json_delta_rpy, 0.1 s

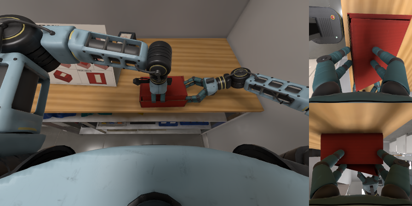R 412 -174 909, 0 89 -46, -100 0 -1, 74, tips 19 -44 131, 19 46 131, -19 46 131, -19 -44 131. L 376 -17 949, 15 -1 -99, 99 1 15, 49, tips 19 34 131, 19 -31 131, -19 -28 131, -19 33 131. Base. Head 0 63. Camera 115 -1 1359, 46 0 -89, -1 -100 0

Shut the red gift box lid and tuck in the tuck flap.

{"right": {"position": {"x": -0.1, "y": 0.4, "z": 0.2}}, "left": {"position": {"x": -1.5, "y": 0.0, "z": -2.6}, "rotation": {"roll": -0.1, "pitch": 3.0, "yaw": -0.4}, "grip": 0.29, "middle": {"middle_x": 0.0, "middle_y": 1.3, "middle_z": -0.6}, "ring": {"ring_x": 0.0, "ring_y": -1.6, "ring_z": -1.0}}, "base": {"forward": 0.4, "left": -0.1, "turn_left": 0.0}}
